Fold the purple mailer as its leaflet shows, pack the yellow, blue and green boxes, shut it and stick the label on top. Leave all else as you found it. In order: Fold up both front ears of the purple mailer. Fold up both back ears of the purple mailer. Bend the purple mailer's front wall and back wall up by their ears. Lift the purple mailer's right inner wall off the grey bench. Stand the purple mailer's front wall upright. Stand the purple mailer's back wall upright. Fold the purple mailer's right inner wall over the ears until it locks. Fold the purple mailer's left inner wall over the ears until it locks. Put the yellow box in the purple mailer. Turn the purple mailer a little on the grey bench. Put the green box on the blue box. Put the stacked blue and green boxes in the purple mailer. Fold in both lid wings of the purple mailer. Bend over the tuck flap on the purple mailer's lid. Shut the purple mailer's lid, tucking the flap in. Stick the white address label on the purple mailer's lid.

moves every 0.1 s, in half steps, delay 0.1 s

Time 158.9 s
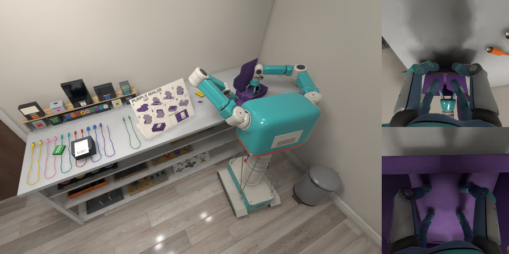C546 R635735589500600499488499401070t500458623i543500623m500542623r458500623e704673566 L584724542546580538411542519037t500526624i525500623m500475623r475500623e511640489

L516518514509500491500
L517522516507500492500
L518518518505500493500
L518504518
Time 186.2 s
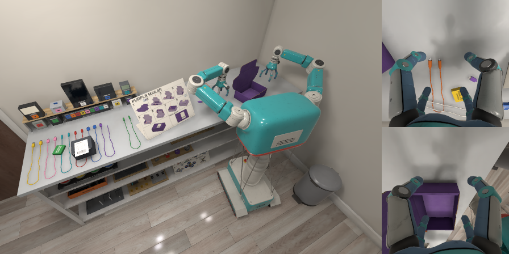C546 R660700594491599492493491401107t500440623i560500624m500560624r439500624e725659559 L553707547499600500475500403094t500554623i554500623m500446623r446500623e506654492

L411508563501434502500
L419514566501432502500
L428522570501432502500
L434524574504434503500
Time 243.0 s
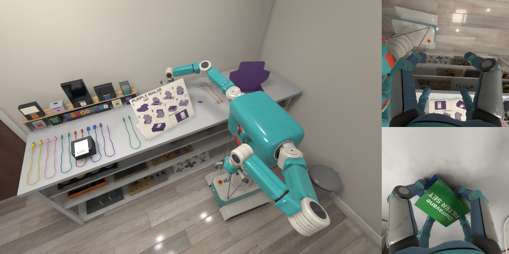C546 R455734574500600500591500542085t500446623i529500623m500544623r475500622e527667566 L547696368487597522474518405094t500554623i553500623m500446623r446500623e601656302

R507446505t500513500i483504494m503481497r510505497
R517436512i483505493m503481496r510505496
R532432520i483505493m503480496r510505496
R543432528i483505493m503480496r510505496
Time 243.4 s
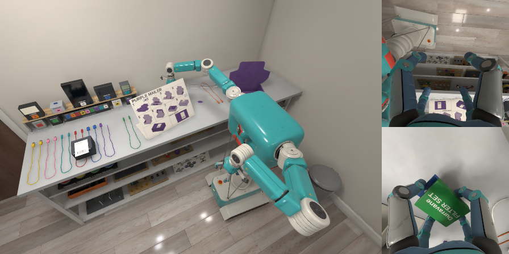C546 R458722575500600500591500542085t500446623i529500623m500544623r475500622e529664567 L547696368487597522474518405094t500554623i553500623m500446623r446500623e601656303

R547436530i484505494m503481496r509505496
R539448525i484505494m503481496r509505496
R526464516i484505494m503481496r509505497
R513480509i484505494m503481496r509505497
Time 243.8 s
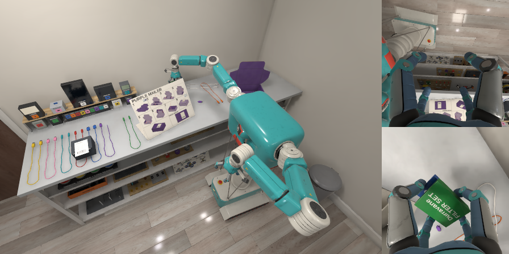C546 R467710581500600500591500542085t500446623i529500622m500544623r475500622e538659571 L547695368487597522474518405094t500554623i553500623m500446623r446500623e601656303

Ri484505494m503481496r509505497
Rt500512500i483505494m503481497r509506497
Ri483505494m503481497r509506497
Ri484506494m503481496r509506497
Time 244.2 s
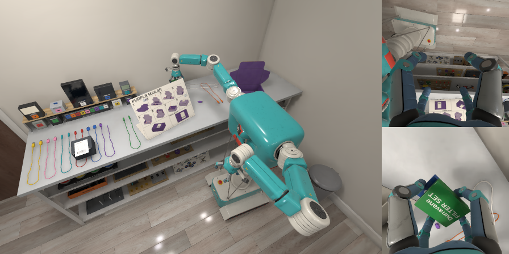C546 R468709582500600500591500542085t500446623i529500623m500544623r475500622e540658572 L547696368487597522474518405094t500554623i553500623m500446623r446500623e601656303

R513490500i484506494m503480496r509506497
R533480499i484506494m503480496r509505497
R556468496i483506494m503481496r509505497
R578458494i483506493m503481496r509505497e573486521
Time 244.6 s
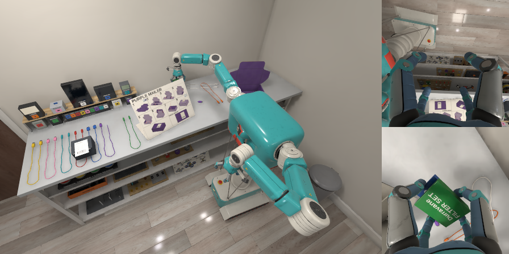C546 R473706582500600500591500542085t500446623i529500622m500544623r475500622e543657573 L547696368487597522474518405094t500554623i553500623m500446623r446500623e601656303

R588452492i484506494m504481496r509505497e584492520
R591450490i484506494m504481496r509505497e584494516
R586450479i484506494m504481496r508505497
R575450462i484506494m504481496r508505497
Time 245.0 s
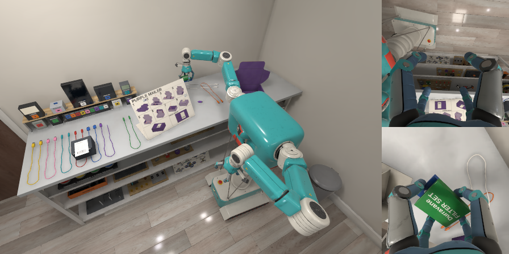C546 R492696579500600500591500542085t500446623i529500622m500544623r475500622e561655577 L547695368487597522474518405094t500554623i553500623m500446623r446500623e601656303

R564450445i484506494m504481496r508505497
R559452434i484506494m504481496r508505497
R556452429i483506494m504481496r508505497
R552454426i483506494m504481496r508505497e521504501
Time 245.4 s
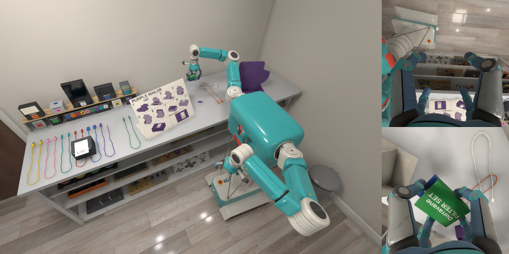C546 R506686567500600500591500542085t500446623i529500622m500544623r475500622e574653577 L547696368487597522474518405094t500554623i553500623m500446623r446500623e601656303

R539460422i484506494m504481496r508505497e501504502
R517468415i484506494m504481496r508505497
R500474406500500500500i484506494m504481496r508505497e459480494
R491476402i484506494m504481496r508505497e447474489
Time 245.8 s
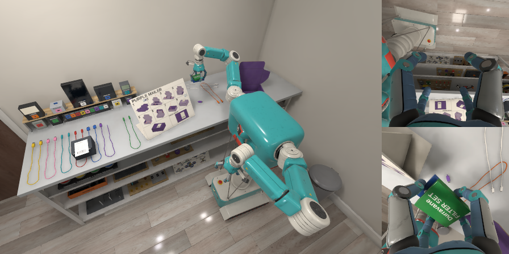C546 R512678548500600500591500542085t500446623i529500622m500544623r475500622e574653577 L547695368487597522474518405094t500554623i553500623m500446623r446500623e601656303

R485480400i484506494m504481496r508505497e428482487
R485482400i484506494m504481496r508505497
R486482402498502501500i484506494m504481496r508505498
R487484399498504501500i484506494m504481496r508505498
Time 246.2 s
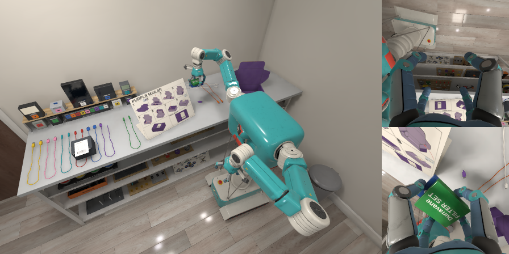C546 R509674526500600501591500542085t500446623i529500622m500544623r475500622e558650574 L547696368487597522474518405094t500554623i553500623m500446623r446500623e601656303

R489490398498510501500t501512500i484506494m504481496r508505498e377520457
R489496398498516501500t501512500i483506494m504481496r508505497
R493500398498520501500t501512500i483506494m504481496r508505497
R493508398497522499500t501512500i484506494m504481496r508505497e417498434
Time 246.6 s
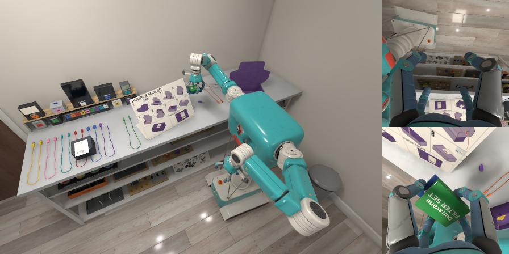C546 R507673504500600501594500535085t500446623i529500622m500544623r475500622e532654565 L547696368487597522474518405094t500554623i553500623m500446623r446500623e601656303

R492508396497524499500t501512500i484506494m504481496r508505497e434480428
R494506395498524501500t501512500i484506494m504481496r508505497e446470424
R495506397498524501500t501512500i484506494m504481496r508505497e451472422
R493508398498524501500t501512500i484506494m504481496r508505497e453480416
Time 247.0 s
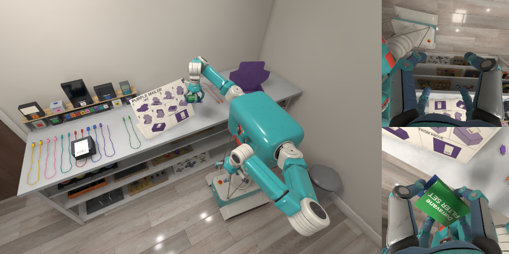C546 R505675480500600500598500517085t500446623i529500622m500544623r475500622e516650549 L547695368487597522474518405094t500554623i553500623m500446623r446500623e601656303

R491508399500524500500t501512500i484506494m504481496r508505497e457486410
R493506398500522500500t501512500i484506494m504481496r508505497
R494504409498520501500t501512500i484506494m504481496r508505497
R497504428498516501500t501512500i484506494m504481496r508505497
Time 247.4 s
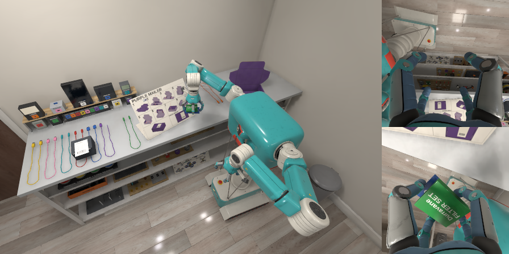C546 R503678458500600501600500500085t500446623i529500622m500544623r475500622e506647529 L547696368487597522474518405094t500554623i553500623m500446623r446500623e601657303

R499502453498512501500t501512500i484506494m504481496r508505497
R500498478t501512500i484506494m504481496r508505497
R502498495t501512500i484506494m504481496r508505498
Rt501512500i484506494m504481496r507505498
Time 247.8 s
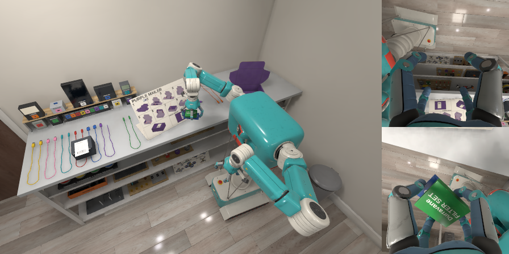C546 R503678449500600500600500492085t500446623i529500622m500544623r475500622e503646518 L547696368487597522474518405094t500554623i553500623m500446623r446500623e601656303

Rt501512500i484506494m504481496r507505498
R501496502t501512500i483506494m504481496r508505497
Rt501512500i483506494m504481496r508505497
Rt501512500i483506494m504481496r508505497
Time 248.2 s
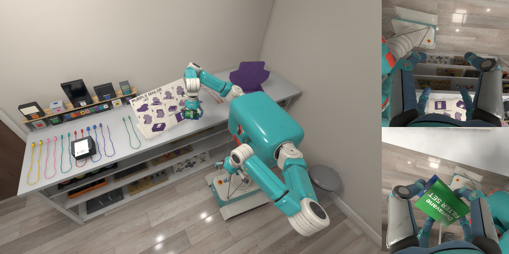C546 R503678449500600500600500493085t500446623i529500622m500544623r475500622e503646518 L547696368487597522474518405094t500554623i553500623m500446623r446500623e601657303

Rt501512500i484506494m504481496r508505497
R504496503t501512500i484506494m504481496r507505497
Rt501512500i484506494m504481496r507505497
Rt501512500i484506494m504481496r507505498
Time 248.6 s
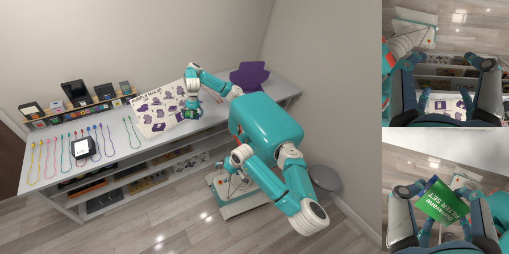C546 R503678449500600500600500493085t500446623i529500622m500544623r475500622e503646518 L547696368487597522474518405094t500554623i553500623m500446623r446500623e601657303

Rt501512500i483506494m504481496r507505498
Rt501512500i483506494m504481496r507505498
Rt501512500i483506493m504481496r508505497 B498500499
Rt501512500i483506494m504481496r508505498 B490500499
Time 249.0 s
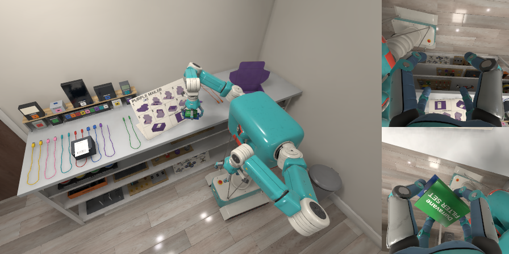C546 R503678449500600500600500493085t500446623i529500622m500544623r475500622e503646518 L547696368487597522474518405094t500554623i553500623m500446623r446500623e601657303

Rt501512500i484506494m504481496r508505498 B477500500
Rt501512500i484506494m504481496r508505498 B467501496
Rt501512500i484506494m504481496r508505497 B466501492
Rt501512500i484506494m504481496r508505497 B475501493
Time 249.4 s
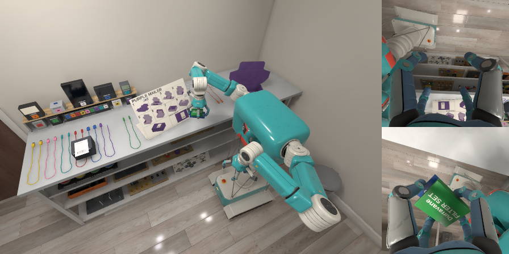C546 R514678452500600500600500494085t500446623i529500622m500544623r475500622e511646521 L558695372486597522475518405094t500554623i553500623m500446623r446500623e611656306

Rt501512500i484506494m504481496r508505497 B489501492
Rt501512500i484506494m504481496r507505497 B498502491
Rt501512500i484506494m504481496r507505497 B499502489
Rt501512500i484506494m504481496r507505497 B499501485
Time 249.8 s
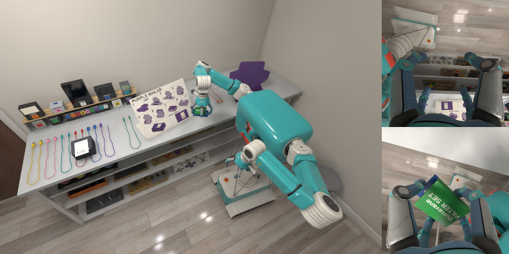C546 R516679455500600500600500492085t500446623i529500622m500544623r475500622e518646525 L560696374487597522473518405094t500554623i553500623m500446623r446500623e614657308

Rt501512500i484506494m504481496r507505498 B500501481
Rt501512500i484506494m504481496r507505498 B500500475
R498500501t501512500i484506494m504481496r507505498 B500499469
Rt501512500i484506494m504481496r508505498 B500498465
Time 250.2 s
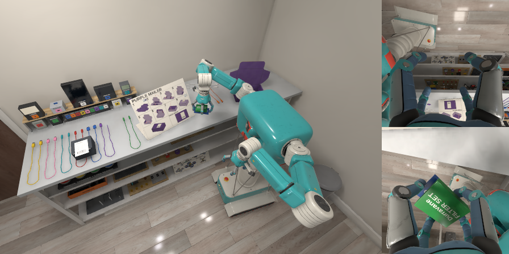C546 R518678462500600500599500485085t500446623i529500622m500544623r475500622e523646530 L556696378489597523467518407094t500554623i553500623m500446623r446500623e607657309

Rt501512500i484506494m504481496r508505498 B500497460
Rt501512500i484506494m504481496r508505498 L501498502 B500496455
Rt501512500i484506494m504481496r508505497 B500494451
R501498502t501512500i484506494m504481496r508505497 L498498501 B500493447
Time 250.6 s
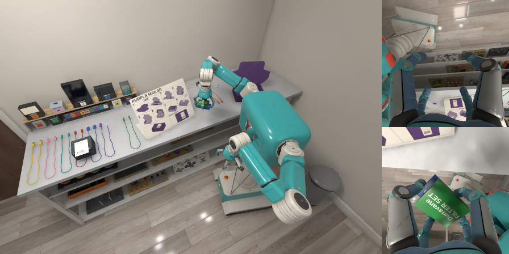C546 R521678474500600500596500473085t500446623i529500622m500544623r475500622e534646541 L548696386492597524455518412094t500554623i553500623m500446623r446500623e590657311

Rt501512500i484506494m504481496r508505497 B500491442
Rt501512500i484506494m504481496r507505497 B500489438
Rt501512500i484506494m504481496r507505497 L501498502 B501487434
R501496502t501512500i484506494m504481496r507505497 B502484430
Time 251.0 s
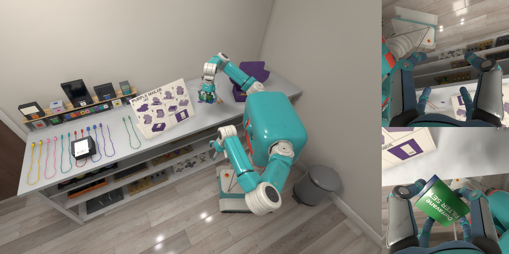C546 R528678490500600500590500456085t500446623i529500622m500544623r475500622e551646553 L538696399496597525441518422094t500554623i553500623m500446623r446500623e567657317

Rt501512500i484506494m504481496r507505498 B502482428
Rt501512500i484506494m504481496r507505498 B502480427
Rt501512500i484506494m504481496r507505498 L500498500 B503477427
Rt501512500i484506494m504481496r508505498 B503475428
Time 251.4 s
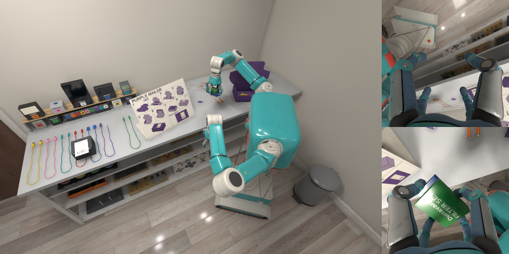C546 R540678510500600500577500436085t500446623i529500622m500544623r475500622e577646566 L529695419502597526424518438094t500554623i553500623m500446623r446500623e538657332

Rt501512500i484506494m504481496r508505498 B502472431
Rt501512500i484506494m504481496r508505497 B502470430
Rt501512500i484506494m504481496r508505497 B502467425
Rt501512500i484506494m504481496r508505497 B502464427
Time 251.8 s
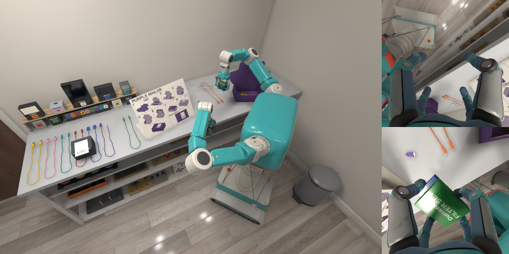C546 R557678528500600500558500419085t500446623i529500622m500544623r475500622e606646572 L523696442508597524411518459094t500554623i553500623m500446623r446500623e510657355

Rt501512500i484506494m504481496r507505497 B501462433
R499496498t501512500i484506494m504481496r507505497 B501458439
Rt501512500i484506494m504481496r507505497 B501455438
Rt501512500i484506494m504481496r507505498 B500453437
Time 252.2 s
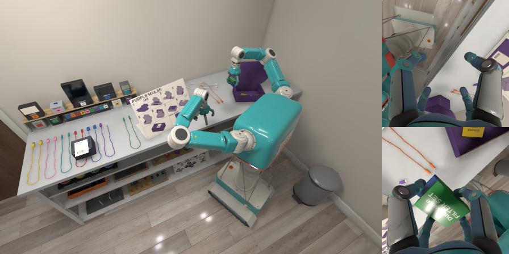C546 R577678541500600500535500406085t500446623i529500622m500544623r475500622e637646571 L522696468514597521403518484094t500554623i553500623m500446623r446500623e487657387

Rt501512500i484506494m504481496r507505498 B499450439
Rt501512500i484506494m504481496r507505498 B500446443
Rt501512500i484506494m504481496r508505498 B500443445
Rt501512500i484506494m504481496r508505498 L501498502 B499441446
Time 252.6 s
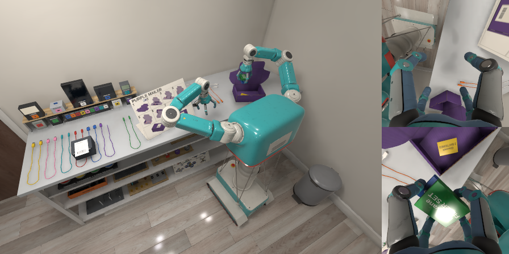C546 R599678549500600500511500401085t500446623i529500622m500544623r475500622e664646563 L527696492519597517402518508094t500554623i553500623m500446623r446500623e474657422

Rt501512500i484506494m504481496r508505498 B498438450
Rt501512500i484506494m504481496r508505497 B498435454
Rt501512500i484506494m504481496r508505497 B498432457
Rt501512500i484506494m504481496r508505497 B499430460
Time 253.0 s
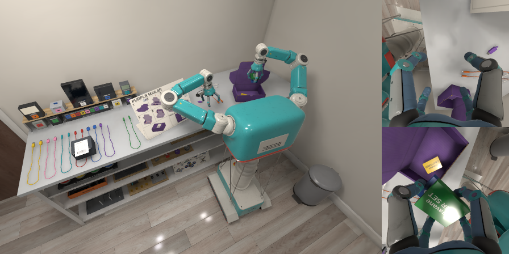C546 R619678552500600500490500401085t500446623i529500622m500544623r475500622e686646551 L536695511522597512406518529094t500554623i553500623m500446623r446500623e469657456

Rt501512500i484506494m504481496r507505497 B500428458
Rt501512500i484506494m504481496r507505497 L502496495 B501427443
R504496496t501512500i484506494m504481496r507505497 B503427426
R510500506t501512500i484506494m504481496r508505498 B507425442
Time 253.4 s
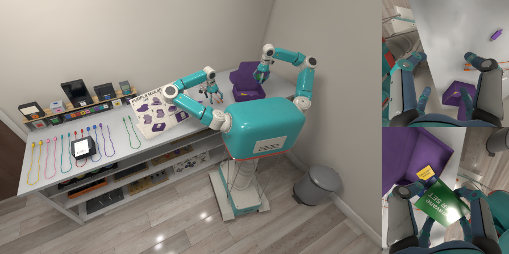C546 R632678549500600500476501403085t500446623i529500622m500544623r475500622e696646541 L545695519524596510411518542094t500554623i553500623m500446623r446500623e470656472

Rt501512500i484506494m504481496r507505498 B509426472
Rt501512500i484506494m504481496r507505498 B509424489
R497494495t501512500i484506494m504481496r508505497 L499496494 B507423494
Rt501512500i484506494m504481496r508505497 B506421497
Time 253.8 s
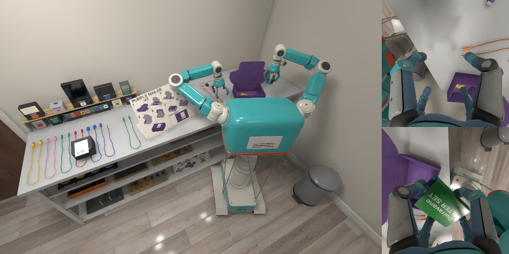C546 R647678548500600500461500408085t500446623i529500622m500544623r475500622e712646527 L556695533525597505418518555094t500554623i553500623m500446623r446500623e476657502

Rt501512500i484506494m504481496r508505497 B505421499
Rt501512500i484506494m504481496r507505498 B505420505
Rt501512500i484506494m504481496r507505498 B504419509
Rt501512500i484506494m504481496r507505498
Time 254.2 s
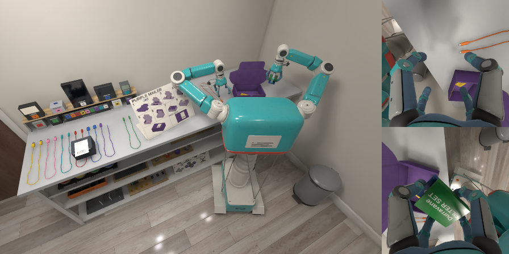C546 R650678549500600500458500409085t500446623i529500622m500544623r475500622e715646523 L559696536525597504420518558094t500554623i553500623m500446623r446500623e478657509

Rt501512500i484506494m504481496r508505497
Rt501512500i484506494m504481496r508505497
Rt501512500i484506494m504481496r508505497
Rt501512500i484506494m504481496r507505498
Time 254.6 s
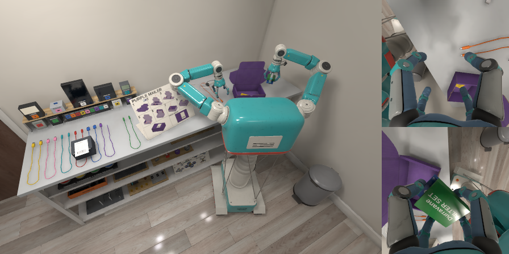C546 R648678548500600500460500409085t500446623i529500622m500544623r475500622e712646527 L558695534525597505419518556094t500554623i553500623m500446623r446500623e476657503

Rt501512500i484506494m504481496r507505498
Rt501512500i484506494m504481496r507505498
Rt501512500i484506494m504481496r508505497 L496494493
Rt501512500i484506494m504481496r508505497 L497496495
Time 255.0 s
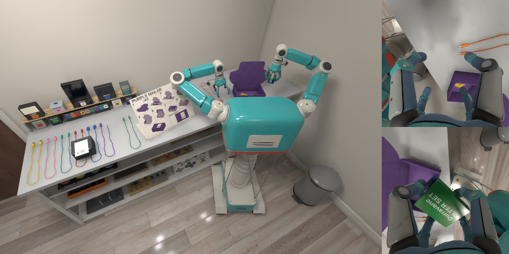C546 R646678551500600500463500407085t500446623i529500622m500544623r475500622e714646526 L556696533525597506417518554094t500554623i553500623m500446623r446500623e478657506

Rt501512500i484506494m504481496r508505497
R499500503t501512500i484506494m504481496r507505498 L503496501 B501500501
R479512513t501512500i484506494m504481496r507505498 L496496497
R448532531t501512500i484506494m504481496r507505498 L486500494500496500500
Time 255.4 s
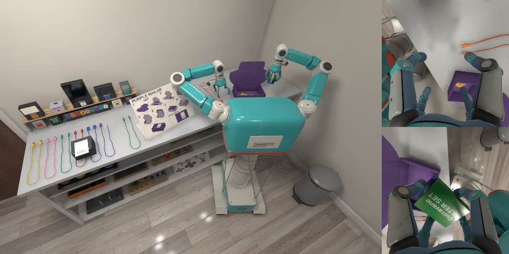C546 R647679550500600500461500408085t500446623i529500622m500544623r475500622e713646526 L557695534525597505419518555094t500554623i553500623m500446623r446500623e477657505

R427546533500502500500t501512500i484506494m504481496r508505497 L488494486
R425562551500508500500t501512500i484506494m504481496r508505497 L500498500
R426568553501512502500t501512500i484506494m504481496r508505497 L504498504500502500500
R427566546503512501500t501512500i484506494m504481496r507505498 L506496499
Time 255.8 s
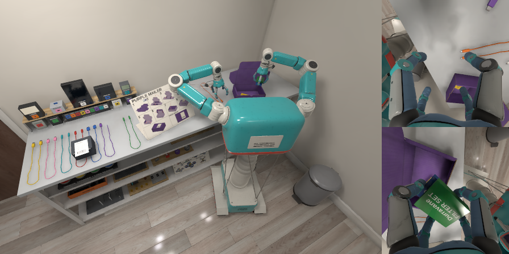C546 R629691560500600499460499409085t500446623i529500622m500544623r475500622e699650536 L554696532525597506416518551094t500554623i553500623m500446623r446500623e475656499

R429568545503510501500t501512500i484506494m504481496r507505498 L504496500500502500500
R434570542501508502500t501512500i484506494m504481496r507505498 L502498504
R446574532500506500500t501512500i484506494m504481496r508505497 L503498501
R456574520t501512500i484506494m504481496r508505497
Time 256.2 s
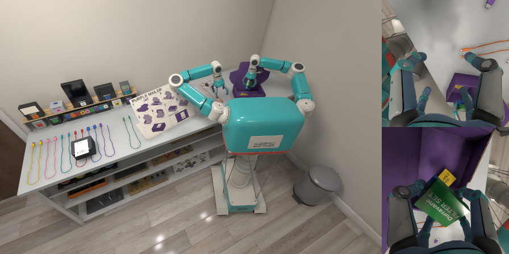C546 R614707570500600499453499412085t500446623i529500622m500544623r475500622e683659543 L554695532525597506417518552094t500554623i553500623m500446623r446500623e476656500

R470568511t501512500i484506494m504481496r508505497
R480564505t501512500i484506494m504481496r507505498
R489556501501500502500t501512500i484506494m504481496r507505498
R497546499t501512500i484506494m504481496r507505498
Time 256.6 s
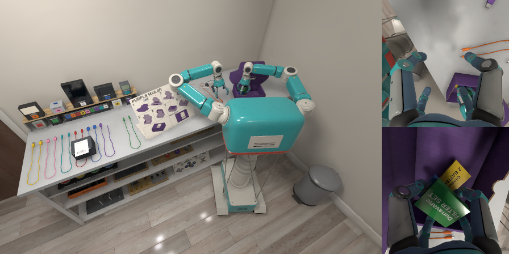C546 R608723573500600499453500412085t500446623i529500622m500544623r475500622e675667545 L555695532525597506417518552094t500554623i553500623m500446623r446500623e476656500

R501530497t501512500i484506494m504481496r508505497
R501516497t501512500i484506494m504481496r508505497
R499506498t501512500i484506494m504481496r508505497
Rt501512500i484506494m504481496r507505498
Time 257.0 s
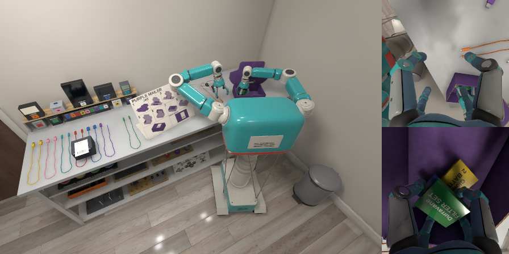C546 R608730573500600500452500412085t500446623i529500622m500544623r475500622e675672546 L555695532525597506417518552094t500554623i553500623m500446623r446500623e476656500

Rt501512500i484506494m504481496r507505498
Rt501512500i484506494m504481496r507505498
Rt501512500i484506494m504481496r508505497
Rt501512500i484506494m504481496r508505497
Rt501509500i488503496m503486498r506503498
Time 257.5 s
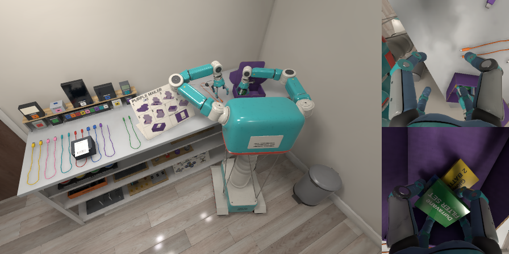C546 R608730573500600500452500412085t500446623i529500622m500544623r475500622e675672546 L555695532525597506417518552094t500554623i553500623m500446623r446500623e476656500

Rt500503500i496502499m501495500r502501500
Rt500499500i501500500m500501500r499500500
Rt500498500i502500500m500502500r498500500
Rt500497500i503500500m500503500r496500500
Rt500496500i504500500m500504500r495500500
Rt500490500i521500500m500511500r479500500
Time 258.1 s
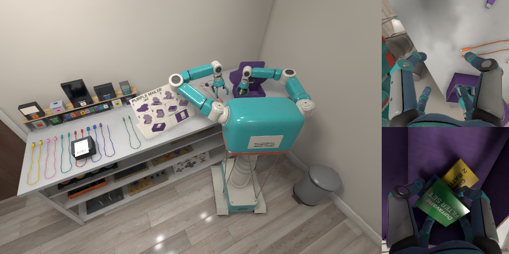C546 R608730573500600500452500412090t500443623i531500623m500546623r473500622e675672546 L555695532525597506417518552094t500554623i553500623m500446623r446500623e476656500

Rt500492500i525500500m500511500r471500500
Rt500497500i522500500r470500499
Rt500504500r475500498
Rt500507500r483500497
